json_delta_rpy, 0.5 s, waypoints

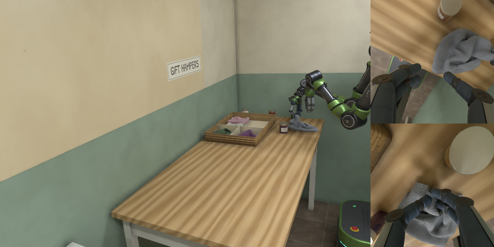R 576 -275 848, 5 6 -100, -65 -75 -8, 0, tips 0 -9 144, 12 6 147, -12 10 146. L 467 -89 956, 2 -5 -100, 37 -93 5, 40, tips 0 29 145, 12 -28 146, -12 -28 146. Base. Camera 268 1944 1500, 47 -83 -29, -88 -47 -8

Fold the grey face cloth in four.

{"right": {"position": {"x": -4.4, "y": 8.1, "z": 28.0}, "rotation": {"roll": -1.6, "pitch": -1.9, "yaw": 1.0}, "thumb": {"thumb_x": 0.0, "thumb_y": 14.9, "thumb_z": -7.2}, "index": {"index_x": 0.0, "index_y": -14.0, "index_z": -6.7}, "middle": {"middle_x": 0.0, "middle_y": -11.3, "middle_z": -5.4}}, "left": {"position": {"x": 5.8, "y": 22.3, "z": 0.4}, "rotation": {"roll": 0.1, "pitch": 0.1, "yaw": 2.6}, "thumb": {"thumb_x": 0.0, "thumb_y": 0.1, "thumb_z": 0.0}, "index": {"index_x": 0.0, "index_y": -0.1, "index_z": -0.1}, "middle": {"middle_x": 0.0, "middle_y": -0.1, "middle_z": 0.0}}, "base": {"forward": 0.1, "left": 0.0, "turn_left": 0.0}}
